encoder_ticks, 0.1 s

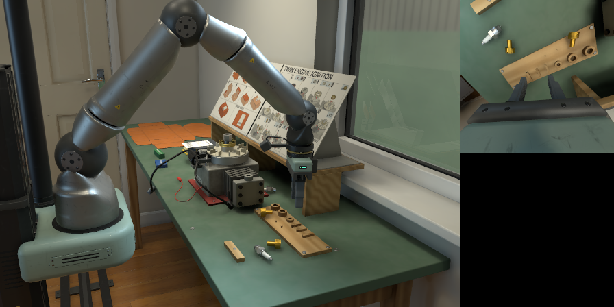R joints 24 35 18 100 -13 47 19, 559 -94 106, 0 1 -100, 33 94 1, 43. Torso joints 487. Base. Camera 42 -991 539, 33 90 -29, 94 -35 0
2318,2447,2250,3187,1896,2585,2268,43,487,0,0,2048

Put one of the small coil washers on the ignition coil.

2369,2513,2263,3096,1867,2611,2120,43,487,0,0,2048
